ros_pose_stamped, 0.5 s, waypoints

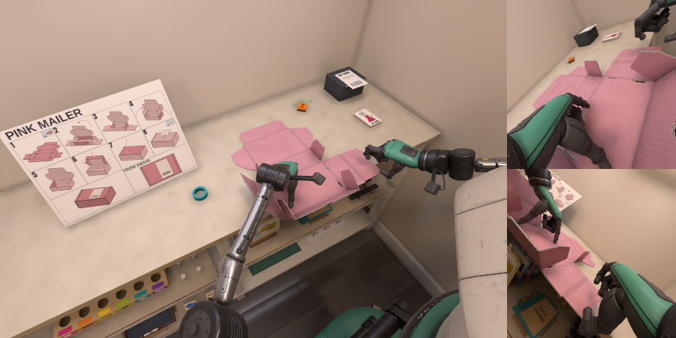R 461 -319 36, 44 10 -89, 86 24 45, 30, tips 16 16 107, 16 78 108, 6 44 74, -10 40 66, -21 39 60. L 556 -77 11, -10 -13 -99, -69 72 -3, 75, tips 15 16 120, 16 -104 124, 6 -44 74, -10 -40 66, -21 -39 60. Base. Camera 226 261 678, 54 -33 -77, -57 -82 -5
right_pose: {position: {x: 0.4609, y: -0.3193, z: 0.0359}, orientation: {x: 0.591, y: 0.772, z: 0.181, w: 0.148}}
right_gripper: {position: 0.0298}
right_thumb: {thumb_x: 0.0161, thumb_y: 0.0159, thumb_z: 0.1069}
right_index: {index_x: 0.0160, index_y: 0.0776, index_z: 0.1076}
right_middle: {middle_x: 0.0060, middle_y: 0.0437, middle_z: 0.0742}
right_ring: {ring_x: -0.0097, ring_y: 0.0402, ring_z: 0.0660}
right_little: {little_x: -0.0213, little_y: 0.0389, little_z: 0.0596}
left_pose: {position: {x: 0.5560, y: -0.0770, z: 0.0113}, orientation: {x: 0.369, y: -0.926, z: 0.044, w: 0.072}}
left_gripper: {position: 0.0748}
left_thumb: {thumb_x: 0.0150, thumb_y: 0.0160, thumb_z: 0.1200}
left_index: {index_x: 0.0156, index_y: -0.1038, index_z: 0.1241}
left_middle: {middle_x: 0.0060, middle_y: -0.0438, middle_z: 0.0740}
left_ring: {ring_x: -0.0097, ring_y: -0.0402, ring_z: 0.0662}
left_little: {little_x: -0.0212, little_y: -0.0390, little_z: 0.0597}
base: {forward: 0.0000, left: 0.0000, turn_left: 0.000}

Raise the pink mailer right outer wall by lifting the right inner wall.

right_pose: {position: {x: 0.4570, y: -0.3300, z: 0.0218}, orientation: {x: 0.617, y: 0.747, z: 0.192, w: 0.157}}
right_gripper: {position: 0.0295}
right_thumb: {thumb_x: 0.0161, thumb_y: 0.0161, thumb_z: 0.1065}
right_index: {index_x: 0.0154, index_y: 0.0771, index_z: 0.1076}
right_middle: {middle_x: 0.0060, middle_y: 0.0437, middle_z: 0.0743}
right_ring: {ring_x: -0.0097, ring_y: 0.0402, ring_z: 0.0661}
right_little: {little_x: -0.0213, little_y: 0.0389, little_z: 0.0599}
left_pose: {position: {x: 0.5530, y: -0.0737, z: -0.0080}, orientation: {x: 0.367, y: -0.926, z: 0.021, w: 0.082}}
left_gripper: {position: 0.0596}
left_thumb: {thumb_x: 0.0108, thumb_y: 0.0154, thumb_z: 0.1194}
left_index: {index_x: 0.0170, index_y: -0.0908, index_z: 0.1270}
left_middle: {middle_x: 0.0060, middle_y: -0.0437, middle_z: 0.0744}
left_ring: {ring_x: -0.0097, ring_y: -0.0402, ring_z: 0.0654}
left_little: {little_x: -0.0209, little_y: -0.0393, little_z: 0.0596}
base: {forward: 0.0001, left: 0.0001, turn_left: 0.000}
